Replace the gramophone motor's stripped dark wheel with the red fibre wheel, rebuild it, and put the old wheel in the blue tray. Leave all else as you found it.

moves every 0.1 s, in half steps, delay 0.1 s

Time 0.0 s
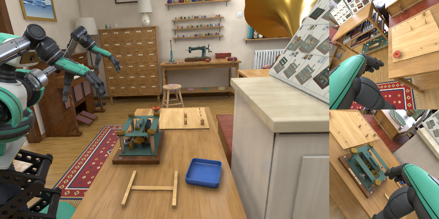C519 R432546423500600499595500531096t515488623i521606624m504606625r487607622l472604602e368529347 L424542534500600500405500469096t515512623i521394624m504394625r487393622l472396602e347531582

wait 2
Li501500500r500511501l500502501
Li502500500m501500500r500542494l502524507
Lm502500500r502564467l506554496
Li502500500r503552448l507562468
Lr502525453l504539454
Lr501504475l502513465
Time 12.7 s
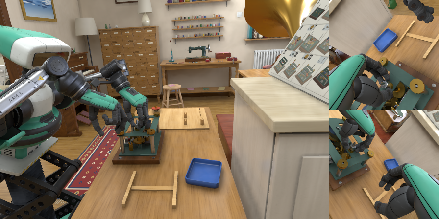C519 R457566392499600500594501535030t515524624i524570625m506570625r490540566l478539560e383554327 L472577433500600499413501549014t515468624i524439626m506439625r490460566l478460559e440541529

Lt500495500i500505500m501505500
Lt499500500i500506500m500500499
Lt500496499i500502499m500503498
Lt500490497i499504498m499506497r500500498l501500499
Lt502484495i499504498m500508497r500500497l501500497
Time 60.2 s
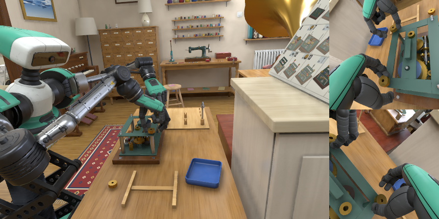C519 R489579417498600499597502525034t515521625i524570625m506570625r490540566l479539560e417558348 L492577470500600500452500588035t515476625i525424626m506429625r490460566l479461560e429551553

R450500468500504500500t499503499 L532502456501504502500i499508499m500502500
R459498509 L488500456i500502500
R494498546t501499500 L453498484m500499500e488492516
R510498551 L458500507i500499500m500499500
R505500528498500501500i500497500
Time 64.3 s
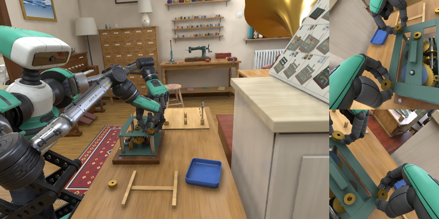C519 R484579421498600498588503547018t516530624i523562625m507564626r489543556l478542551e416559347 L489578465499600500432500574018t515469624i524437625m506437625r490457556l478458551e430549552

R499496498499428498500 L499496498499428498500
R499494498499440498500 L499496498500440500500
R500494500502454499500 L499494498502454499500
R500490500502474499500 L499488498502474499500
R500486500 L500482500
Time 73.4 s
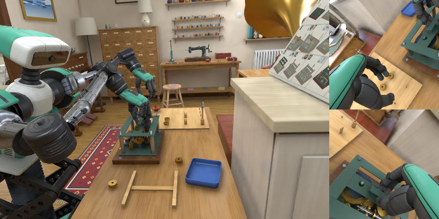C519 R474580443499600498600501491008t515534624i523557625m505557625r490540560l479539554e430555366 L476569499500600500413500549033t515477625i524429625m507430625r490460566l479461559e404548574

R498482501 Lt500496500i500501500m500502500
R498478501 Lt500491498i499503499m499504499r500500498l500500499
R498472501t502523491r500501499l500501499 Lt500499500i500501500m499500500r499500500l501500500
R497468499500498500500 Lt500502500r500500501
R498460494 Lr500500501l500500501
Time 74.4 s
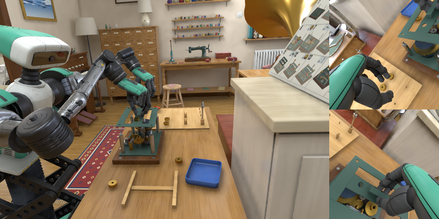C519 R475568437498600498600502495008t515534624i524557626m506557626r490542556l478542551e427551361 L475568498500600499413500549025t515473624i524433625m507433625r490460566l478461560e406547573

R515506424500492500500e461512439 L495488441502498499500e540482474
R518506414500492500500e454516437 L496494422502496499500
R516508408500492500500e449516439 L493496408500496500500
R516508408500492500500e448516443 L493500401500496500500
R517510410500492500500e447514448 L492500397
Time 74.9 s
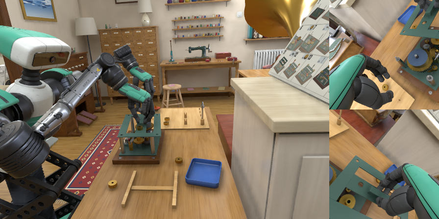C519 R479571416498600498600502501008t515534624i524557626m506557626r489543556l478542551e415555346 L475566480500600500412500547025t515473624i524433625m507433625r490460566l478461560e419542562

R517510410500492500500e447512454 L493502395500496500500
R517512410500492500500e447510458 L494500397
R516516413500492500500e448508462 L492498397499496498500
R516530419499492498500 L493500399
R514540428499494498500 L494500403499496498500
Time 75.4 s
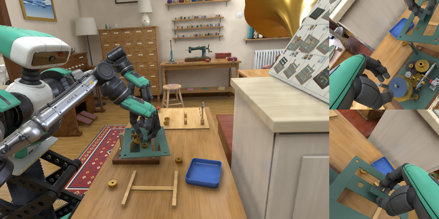C519 R484577391498600498599502510008t515534624i524557626m506557626r489543556l478542551e402558336 L473566450500600500410500544025t515473624i524433625m507433625r490460566l478461560e433536542

R512550441500494500500 L496506415
R510556453500494500500 L494514430498498501500
R506554467500494500500 L495532451498498501500
R505550475500494500500 L496548468
R502542487 L497556484499498498500e506516494
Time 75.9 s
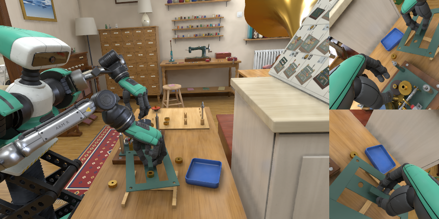C519 R486590380497600499599503515008t515534624i524556626m506557626r489543556l478542551e394562332 L473571434499600500409499542025t515473624i524433625m507433625r490460566l478461560e439537528

R502534493499498498500 L498552494e504518501
R499520498499498498500 L499538503e502514506
R497512499 L499528503e502512506
R498504501500498500500t503523491i496486494
L498504501
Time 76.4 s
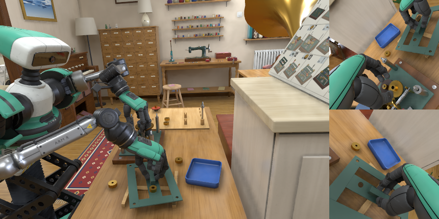C519 R486598379498600498598502518008t515534624i524557626m506557626r489543556l478542551e392563331 L473582433500600500409500541025t515473624i524433625m507433625r490460566l478461560e440540528

hold
hold
hold
L500502500
L500506500
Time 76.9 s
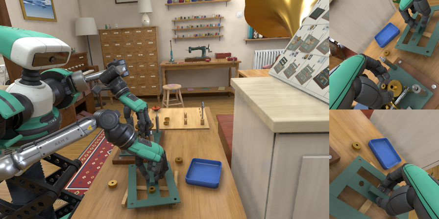C519 R486598379498600499598502518008t515533624i522557626m506556625r489543556l478542551e392563331 L473582433500600500409500541025t515473624i524433625m507433625r490460566l478461560e440540528

R498498501 L500508500
R499500503499500498500 L498510501498500501500
R499500503 L498510501
R499498503 L498510501
R499498503501498497500 L498510501
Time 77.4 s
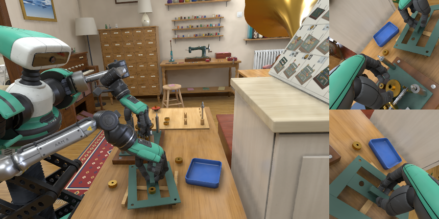C519 R486598379499600498598502518008t515533624i522557626m506556625r489543556l478542551e392564331 L473584433500600499409500541025t515473624i524433625m507433625r490460566l478461560e440541529

R499500503 L498510501
R498500501 L498510501
R498500501501500497500 L498510501
R498502501 L498510501
R498502501499498498500 L498508501
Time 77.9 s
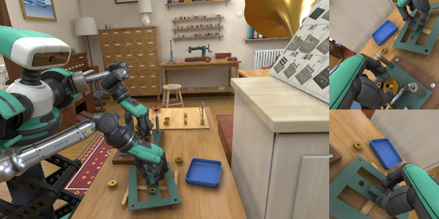C519 R486600379501600499598500519008t515533624i522557626m506556625r489543556l478542551e391564331 L473588433500600499409500541025t515473624i524433625m507433625r490460566l478461560e441543529

R499504503499498498500 L498508501
R500504500t501523491i499486494m500487493 L498508501
R500506500
R500504500
hold
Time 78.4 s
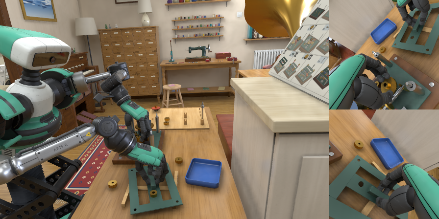C519 R487602379501600499598499520008t515533624i524555625m508556625r489543556l478542551e391564330 L473589433500600499409500541025t515473624i524433625m507433625r490460566l478461560e441544529

R498498501
hold
hold
R498500501t501517495i497492497m498491496 Lt500497500i500503500m500503500
Rt500505499i499498499m499497499 Lt500495500i500505500m500505500
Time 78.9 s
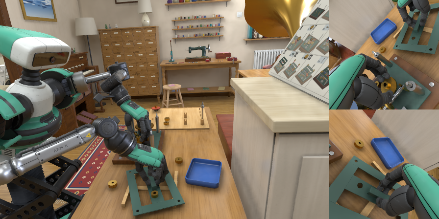C519 R487602379502600499598499520009t515532624i524556625m508556625r489543556l478542551e390564330 L472589433500600499409500541023t515472624i524435625m507434625r490460566l478461560e441544529

Rt500499500i500501500m500501500
Rt500499500i501501500m501501500 Lt500496500i500505500m500505500
Rt500498500i501502500m501502500 Lt500496500i500505500m500505500
Rt500498500i500502500 Lt500496500i500505500m500505500
Rt500494499i500508499m500508499r500499502l500499501 Lt500496500i500505500m500505500
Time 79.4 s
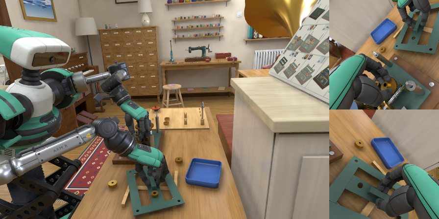C519 R486602379501600499598499520014t515530624i525558625m508559626r489543556l478542551e390564330 L472589433500600499409500541010t515467624i524442625m507441625r490460566l478461560e441544529

Rt500493500i499511500m499510499r500498504l501498503 Lt499500500i500505500m499500500
Rt500496500i499509500m498509500r501496505l501498506 Li500505500
Rr500498506l501499503 Lt500497499i500501499m500502499
Rm499501500r500500504l500500502 Lt501490497i499502498m500506498r500500499l501500499
Rr500501503l500500502 Lt502485496i498504498m500508498r500500497l501500497
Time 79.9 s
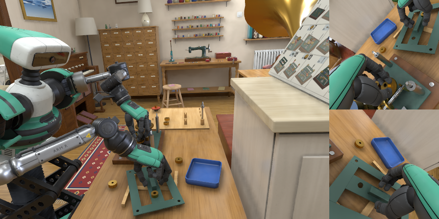C519 R486602379501600499598499520029t515524624i524569625m507569625r490540563l478540556e390564330 L472589433500600499409500541007t515465624i524445625m506442625r490460566l479461559e441544529

Rr500500502 Lm499507497
Rr500500502 Lt501488496i499506498r500500497
Rr500500502l500500502 Lr500500497l501500497
Lm500507497
Lr500500497
Rl501499501 L500496500i498505498r500500497l500500498
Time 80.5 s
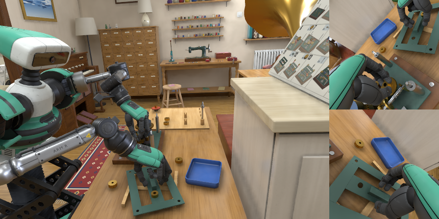C519 R486602379501600499598499520029t515524624i524569625m507569625r490541566l478540559e390564330 L472589433500600499409500541005t515464624i524446625m506443625r490460561l479461555e441544529

Rt501505499i500498499m500498499l501499500 L500490500
Rt500502500i500498500m500498500l501499500 L500482500
Rt501506499i500498500m500498500 L500468500r500499498l500499498
Rt501511498i499495500m499495499r500500497l500500498 L499450498e495472497
Rt500499500i500501500m500501500r500500501l500500501 L500428500i499506498
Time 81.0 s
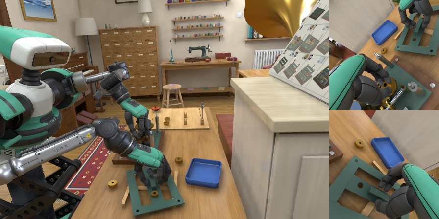C519 R486602379501600499598499520023t515529624i524567625m507567625r490540566l479539559e390564330 L473585433500600499409500541005t515464624i524445625m506442626r491460558l479460552e440541528

Ri500501500m500501500r500500501l500500501 L498412501t502486495m500508496r499499499l500499499
R500494500t499494501m500502501 L499410503t502485495i498507497m500509496
R500484500 L500416506500498500500t502484495i498508497r499498499
R499468503t500499500 L502434518500496500500l500499500
R498454507 L502452533500494500500e487476519
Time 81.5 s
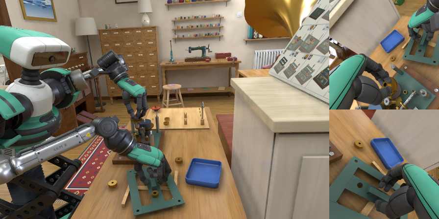C519 R486599379501600499598499520025t515526624i524567625m506567625r490540566l479539560e391564331 L473563434500600499408500540005t516464624i524445625m506442626r490458556l478459551e438533528

R495442518e516484505 L507476554500494500500
R494436533501498502500 L509494573500492500500
R491438556 L509508592501490502500
R489448575499496503500 L510514602501490502500
R487454588 L511516606500490500500
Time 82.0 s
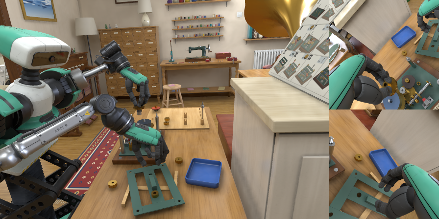C519 R485586388501600500598499520025t515526624i524567625m506567625r490540566l479539560e398561334 L474561451499600499406500534005t516464624i524445625m506442626r490458556l478458551e433535543

R487456595498496501500 L511516606502490499500
R485458597e559484540 L511522604503490501500m499510495r500499500e453522574
R483460598501496502500e560480543 L512530601503490501500e447524570
R483464598 L512542595500490500500e446530562
R485470597499496503500 L509556587500490500500e445534558
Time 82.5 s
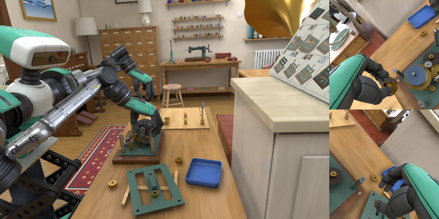C519 R482575412500600499597500523025t515526624i524567625m506567625r490540566l479539560e413557344 L477568478500600499403500525005t516464624i524445625m506443625r490457556l478458551e420542562

R487472590 L508564575501490502500
R487482582 L506566563501492502500
R490494566501498502500 L505560542500494500500
R493514551 L502554525502494499500
R495538531 L499540511
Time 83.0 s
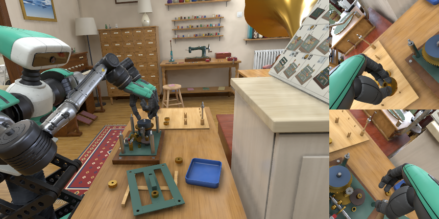C519 R479571433499600498597502525025t515526624i524567625m506567625r490540566l479539560e424555356 L479584494499600499402499518005t516464624i524445625m506443625r490457556l478458551e410549570

R497554516500498500500 L499526503500496500500
R498560507 L500512500
R499554503
R500540500
R499526498
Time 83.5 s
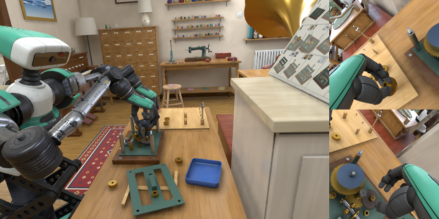C519 R479584436499600498596502526025t515526624i524567625m506567625r490540566l479539560e423561356 L479589495499600500401499516005t516464624i524445625m506443625r490457556l478458551e410551571

R499512498e496500495
R500504500e497496497
hold
hold
hold
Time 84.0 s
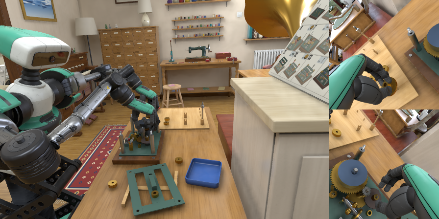C519 R479587436499600498597502526025t515526624i524567625m506567625r490540566l479539560e423561355 L479589495499600500401499516005t516464624i524445625m506443625r490457556l478458551e410550571

R500504500
R497508499 Lt500485494i498507497
R497510499
R499510498
R500510500
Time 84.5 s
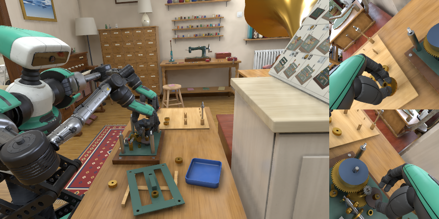C519 R479588436499600498597502526025t515526624i524567625m506567625r490540566l479539560e422562355 L479589495499600500401499516005t515464624i524445625m506443625r490457556l478458551e410550571

R500510500
R498510501 L498502501499500498500
R500510500502500499500 L498506501498500494500
R500510500 L498510501498502494500
R500508500 L497510499500502494500
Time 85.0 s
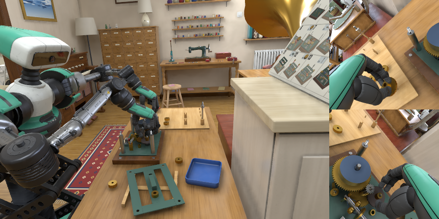C519 R479591436499600498596501526025t515526624i524567625m506567625r490540566l479539560e422563354 L479590495502600499401502516005t515464624i523445625m506443625r490457556l478458551e408551572

R500510500 L497510499
R499510498 L500510500499500496500
R499510498 L500510500
R498508501 L498508501
L498508501
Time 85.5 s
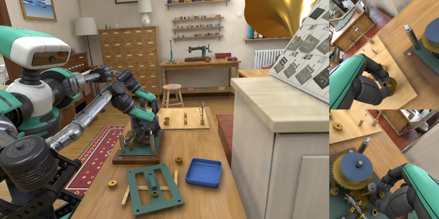C519 R479594436499600498596501526025t515526624i524567625m506567625r490540566l479539560e421565354 L479593495504600499401504517005t515464624i523445625m506443625r490457556l478458551e407552572

L500508500
hold
hold
Rt500499500i500501500 Lt501486495m500510495
Rt500504500i500496500m500495500 Lt501493498i499503499m500505498
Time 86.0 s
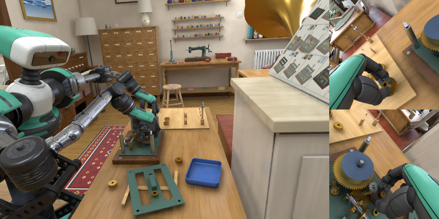C519 R478594436499600498596501526025t515526624i524567625m506567625r490540566l479539560e421565354 L479594495504600498401504517005t515464624i523445625m506443625r490457556l478458551e407552572

Lt500501500i500499500m499500500
Rm500495500 Lm500499500
Rt500503500i500496500m500495500 Lt500501500i500498500m500498500
Rt500503500i500496500m500495500 Lt500502500i500498500m500498500
Ri500496500m500495500 Lt500503500i500497500m500497500
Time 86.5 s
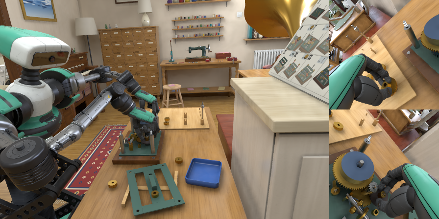C519 R478594436499600498596501526013t515531624i524561625m506559625r490540566l479539560e421565354 L479594495504600498401504517010t515466624i524443625m506441626r490457556l478458551e407552572

Rt500503500i500496500m500495500 Lt500508500i500490500m500492500r500500503l500500502
Rt500503500i500496500m500500499 Lt500506500i500491500r500502506l501502505
Rt500503500i500496500m500500499 Lm501495500r500501504l500501503
Rt500499500i500495500 Lr500503504l501502505
Ri500495500 Lr500501505l500501504
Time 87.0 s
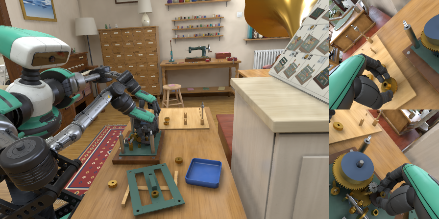C519 R478594436499600498596501526008t515534624i524556625m506558625r490540566l479539560e421565354 L479594495504600498401504517025t515473624i524433625m506433626r490459561l478460555e407552572

Rt500501500i500499500 Lr500502504
Rt501508498i499498498m500497498r500500499l500500499 Lr500500502
Rt501513497i498496498m500495498r500500497l501500497 Lr500500501l501500501
Rt501510497i499496498
Rt501510497i499495498m500495498r500500497
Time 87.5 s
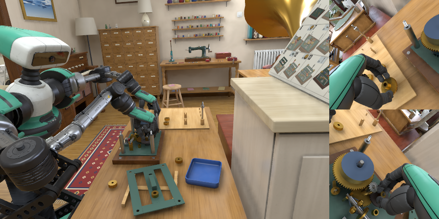C519 R478594436499600498596501526005t515536624i523555625m506558625r490540564l479539558e421565354 L479594495504600498401504517025t515473624i524433625m506433626r490460565l479461559e407552572

Ri499494498r500500497l501500497
Rt500510497m500494498
Rr500500497
R500494500t500511496m499494497r500500497l500500498 L498494501
R500486500l500500498 L498488501
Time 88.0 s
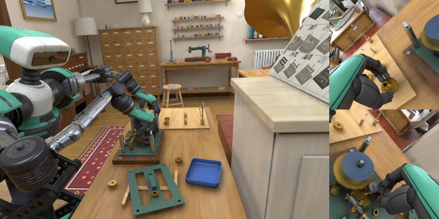C519 R478594436499600498597501526005t515536624i524554625m507557625r490540561l480539555e421565354 L479594495504600498401504517025t515473624i524433625m506433626r490460566l479461559e407552572

R500472500t501512496r500501497l500501498 L498474501500498500500
R498456501 L501460502500496500500
R498434501 L502452512500494500500
R498414501i498494497m500494497r499501499l500501499e512458511 L502454527500492500500
R497406499t501512496e513452513 L504466551501488502500
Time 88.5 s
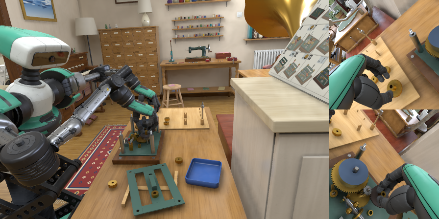C519 R479583436499600499597501526004t515536624i524554625m505557625r490541557l479540552e423559356 L479586497504600498401505513025t515473624i524433625m506433626r490460566l479461559e407550572

R497410497e510456511 L506482572501486502500
R493430485i499493497r500501499l500501499 L508496590501484502500
R489450472t501513495m500493497 L508502603501484502500
R482478451r500501499 L508504609501482504500
R476498432t501514495r500501499 L510502608501482504500
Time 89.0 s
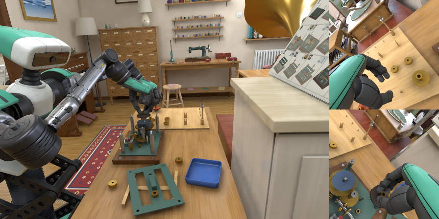C519 R477566432499600498597501526004t515537624i524554625m506557625r490542556l478542551e422552354 L481583518503600499400503500025t515473624i524433625m506433626r490460566l479461559e394552578

R472518413 L509502604501482502500
R468526401 L509504600501482502500
R465532398e408514425 L507510586503484501500
R465536398 L505516568503488501500
R465540400 L502522546501492502500
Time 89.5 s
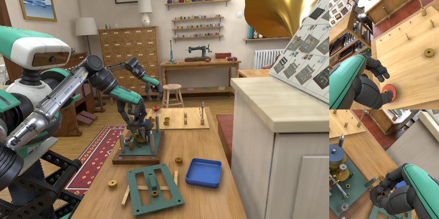C519 R468572406499600499597501526003t515537623i524554625m506557625r490543556l478542551e401557335 L483585544501600500401501485025t515473624i524433625m506433626r490460566l479461559e385553580

R466544402 L501526523501494502500
R468544401 L501518508500496500500
R468544401498500501500
R468546407 L500500500
R470548415
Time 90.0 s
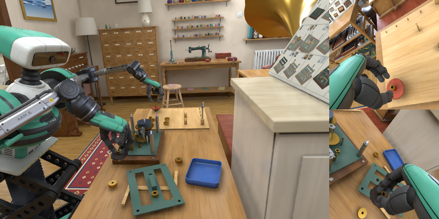C519 R460583384498600498596502526003t515537623i524554625m506557625r490543556l478542551e371555325 L483589547500600500402500482025t515473624i524433625m506433626r490460566l479461559e384554581

R478552433
R486554456
R493550479
R497538490
R499522498
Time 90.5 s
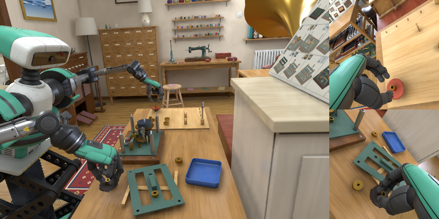C519 R456597371498600499596502527003t515537623i524554625m506557625r490543556l478542551e359551325 L483589547500600500402500482025t515473624i524433625m506433626r490460566l479461559e384554581

hold
R500500500
hold
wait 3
L500504500
L500508500
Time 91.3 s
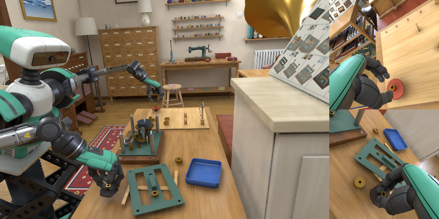C519 R456598371498600499596502526003t515537623i524554625m506557625r490543556l478542551e359551325 L483589547500600500402500482025t515473624i524433625m506433626r490460566l479461559e384554581

L498512501
L498510501502498499500
L500510500
Rt500513495i498494498m500492496 L499510498
L499512498
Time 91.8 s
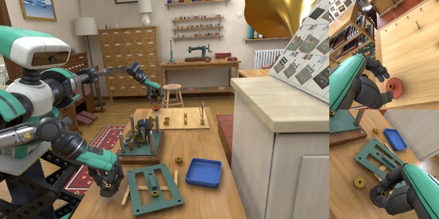C519 R456598371498600499596502526003t515537623i524554625m506557625r490543556l478542551e359551325 L483592547500600501402500481025t515473624i524433625m506433626r490460566l479461559e384554581

L500512500
R500502500499500498500 L500512500
R499506503 L500510500
R499508503499500496500 L498510501
R498508501499500496500 L498510501
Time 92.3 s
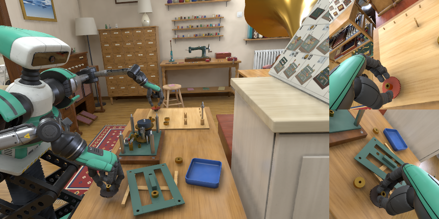C519 R456599371499600498596502526004t515537623i523554625m506557625r490543556l478542551e358550325 L483595547500600501402500481025t515473624i524433625m506433626r490460566l479461559e383554581

R500508500 L500510500
R500508500499500498500 L500508500
R500508500
R498506501
hold
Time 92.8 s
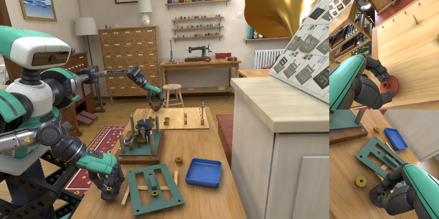C519 R456601371501600498596500526004t515537623i523554625m506557625r490543556l478542551e358550325 L483597547500600501402500481025t515473624i524433625m506433626r490460566l479461559e383554581

hold
R500500500t500513496 Lm500501499
Rt500506498i499497499m500496498 Lt500496500i500504500m500506499
Rt500499500i500501500m500501500 Lm500505500
Lt500496500i500504500m500504500
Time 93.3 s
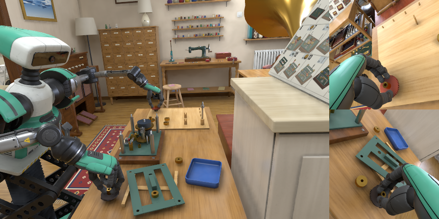C519 R456601371501600498596500526005t515535624i523554625m506557625r490543556l478542551e358550325 L483597547500600501402500481019t515471624i524436625m506437625r490460566l479461559e383554581

Rt500499500i500502500m500502500 Lt500496500i500505500m500504500
Rt500498500i500502500m500502500 Lm500505500
Rt500497500i500504500m500503500 Lt500496500i500505500m500505500
Rt500491500i500511500m500508500r500499502l500499501 Lt500496500i500505500m500505500
Rt501490500i500509500m500507500r500498506l500498505 Lt500496500i500505500m500505500
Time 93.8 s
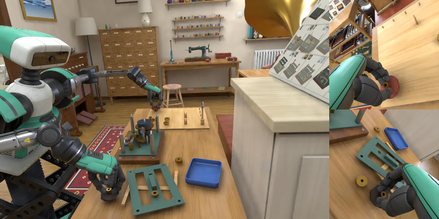C519 R456601371501600498596500526014t514532624i523560625m506562625r490543556l478541551e358550325 L483597547500600501402500481009t515466624i524442625m507443626r490460566l479461559e383554581

Rt501493500i500507500r500499505l500499504 Lt500501500i500505500m500500499
Rt500497501r500499503l501499506 Li500505500m500499499
Rt500502501r500498503 Lt500494498i499502499m499504498
Rr500498504l501499504 Lt501486496i499503498m499507498r500499498l500500498
Rl500500502 Lr500500497
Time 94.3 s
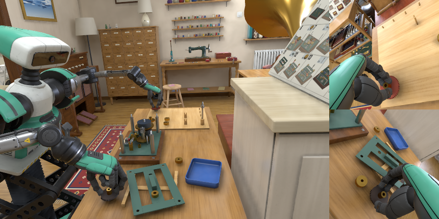C519 R456601371501600498596500526026t515526625i523567625m506567625r490539563l479539558e358550325 L483597547500600501402500481006t515465624i524446625m506444625r490460565l479461559e383554581

Li499505498m500506498l501500497
Rr500501501l500500501 Lt501488497m500507497r500500497
Rr500501501 Lr500500497l501500498
Rr500501501 Ll500500498
Lr500500497l500500498
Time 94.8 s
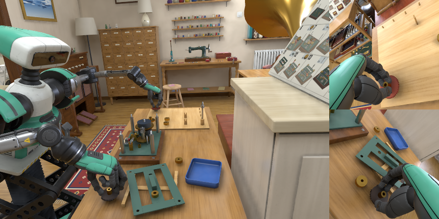C519 R456601371501600498596500526025t515527625i523567625m506567625r490540566l479539560e358550325 L483597547500600501402500481004t515464625i524445625m506444626r490460561l479461555e383554581

hold
Lr500499497l500499498
L500500500
L500502500
Lr500499498l500499498
hold
Lt501488496i498506498
